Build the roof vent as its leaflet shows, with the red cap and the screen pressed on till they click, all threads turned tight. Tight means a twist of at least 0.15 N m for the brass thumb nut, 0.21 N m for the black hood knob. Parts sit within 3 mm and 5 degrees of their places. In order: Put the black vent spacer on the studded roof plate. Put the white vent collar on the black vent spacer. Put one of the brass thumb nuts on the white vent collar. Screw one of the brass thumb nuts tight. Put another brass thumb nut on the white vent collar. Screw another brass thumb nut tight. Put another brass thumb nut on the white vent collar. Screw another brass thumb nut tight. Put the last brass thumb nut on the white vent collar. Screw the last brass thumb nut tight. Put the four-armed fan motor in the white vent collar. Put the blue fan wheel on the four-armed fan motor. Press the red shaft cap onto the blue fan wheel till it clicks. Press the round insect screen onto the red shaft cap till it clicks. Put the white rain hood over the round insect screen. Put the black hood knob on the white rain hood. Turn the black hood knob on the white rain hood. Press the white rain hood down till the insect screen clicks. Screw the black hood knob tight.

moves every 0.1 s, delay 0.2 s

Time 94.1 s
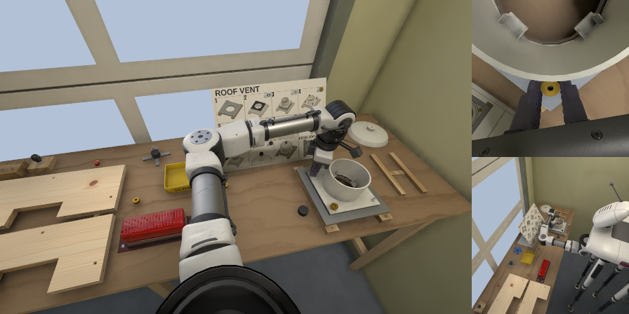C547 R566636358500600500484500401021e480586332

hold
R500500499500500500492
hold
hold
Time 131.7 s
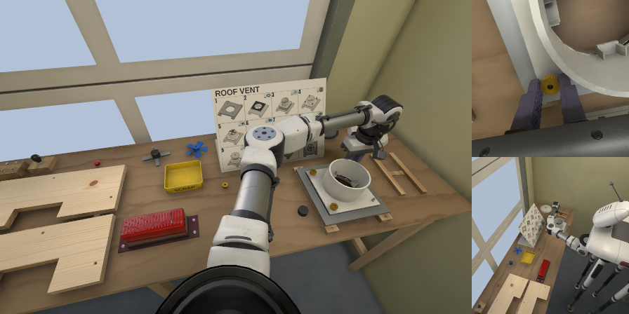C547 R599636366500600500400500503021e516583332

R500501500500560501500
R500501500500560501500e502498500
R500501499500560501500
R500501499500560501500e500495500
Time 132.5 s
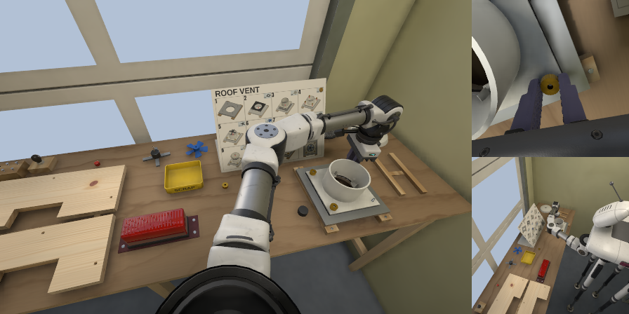C547 R599636366499600500521500598021e516581332

R500501499499560501500
R500501499499560501500e498499499
R500501499499560501500
R500501500499560501500
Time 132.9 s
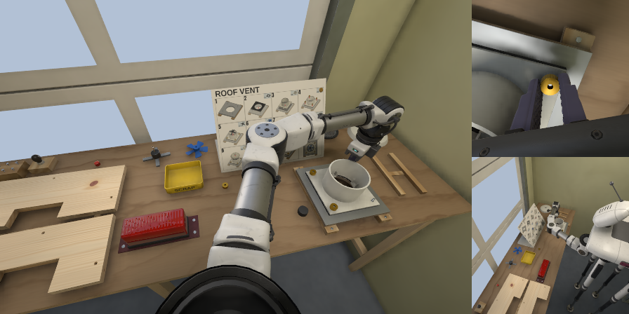C547 R599637365499600501588501547021e516580332

R500501500499560501500e500498500
R500501500499560501508
R500501500499560501500e500497500
R500501500499553500510
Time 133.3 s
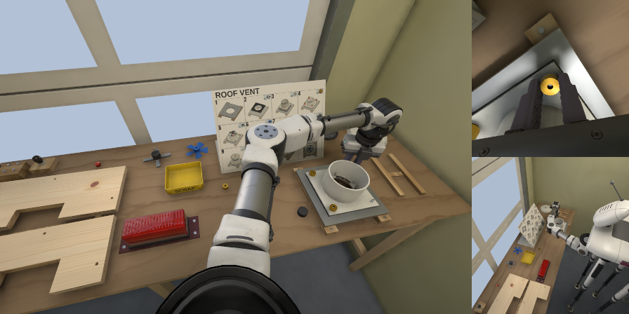C547 R599637366499600501592501462021e516580332

R500501500500512500500
R499499500500467500500e500501500
R499500500500444500500
R500500500500439500500e501498500
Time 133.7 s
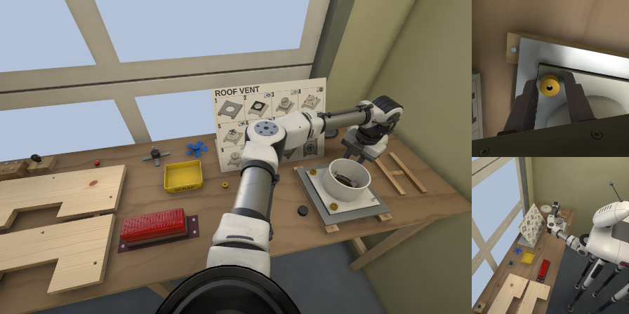C547 R599637365499600501569501428031e515579332

R500500500501439500500
R500499500501439500500
R500500500500439499500e499502500
R500500500500439499500
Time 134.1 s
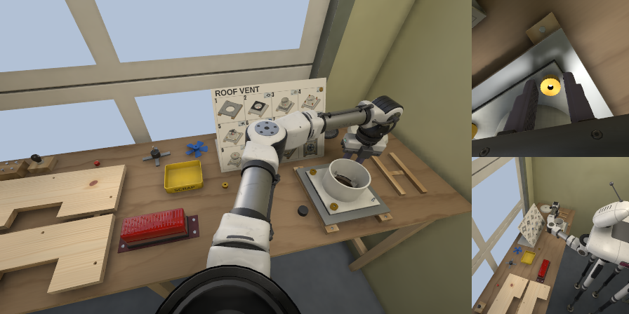C547 R599636365499600501600501507031e516579332

R500500500500439500500
R500500500500439500500e502502500
R500500500500439500500
R500500500501439500500e500500500
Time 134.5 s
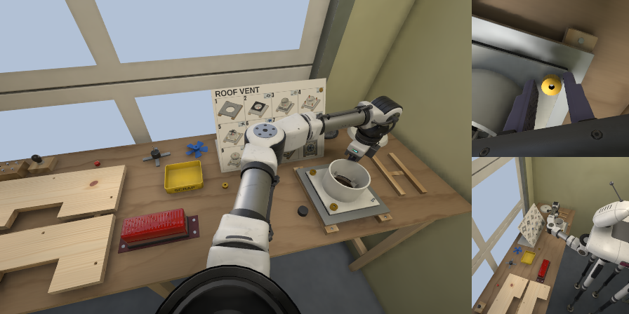C547 R599637365499600500557500582031e516581332

R500501500500439500500
R500500500500439500500e501500500
R500500500500439500500
R500499500501440500500
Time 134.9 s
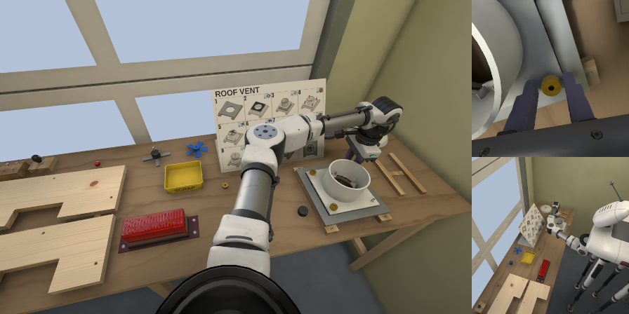C547 R599637365499600500471500596031e516582332

R500500500501440499500e500502501
R500500500500439499500
R500500500500439499500e499502500
R500500500500439500484
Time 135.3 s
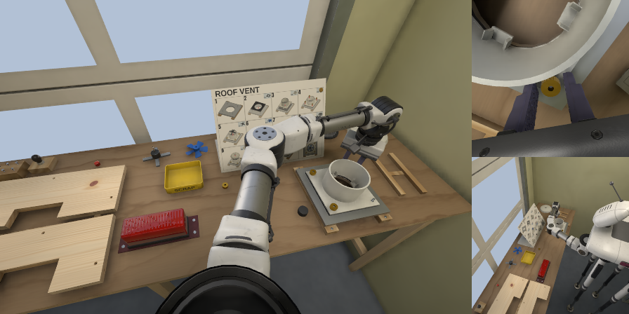C547 R599636365500600501408499539031e515582332

R500500500500439500500e502501500
R500501500500443500500
R500500500500464500500
R499500500500486500500
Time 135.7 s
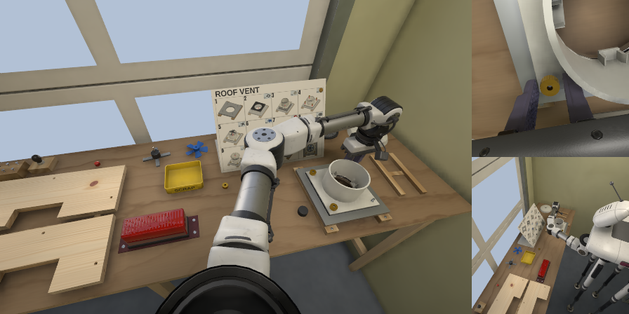C547 R599637365500600500412500453022e516584332

hold
R499500500500500500492
hold
hold
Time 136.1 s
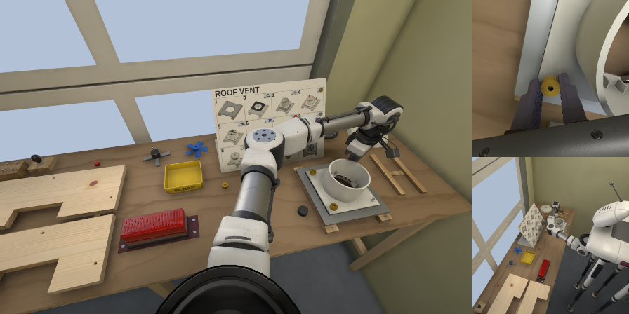C547 R599637365500600500424500435021e516584332

R499500500500523500500
R499500500500546500500e499495501
R499501500500556500500
R499501500500557500500
R499501500500557501500e500498500
